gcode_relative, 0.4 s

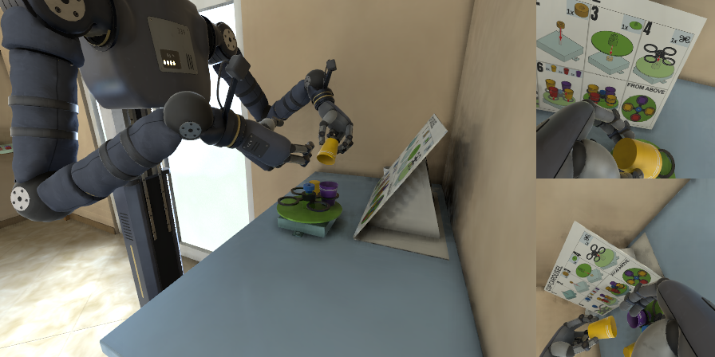R 426 -5 257, 0 100 0, 77 0 -64, 64, tips 15 7 124, 24 86 125, 6 86 125, -10 40 66, -21 39 60. L 457 183 208, -7 -73 -68, -86 -30 42, 33, tips 15 -23 124, 24 -71 125, 6 -71 125, -10 -43 56, -22 -42 51. Base. Camera 634 -495 336, -46 83 -30, 88 47 -4

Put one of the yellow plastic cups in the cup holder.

T2 G91 G1 X-11.8 Y-37.2 Z18.7 A-15.5 B3.0 C2.3 S17.8
T2 M100 (thumb) 0.0 2.2 0.2
T2 M100 (index) 0.0 -1.0 0.1
T2 M100 (middle) 0.1 -1.0 0.6
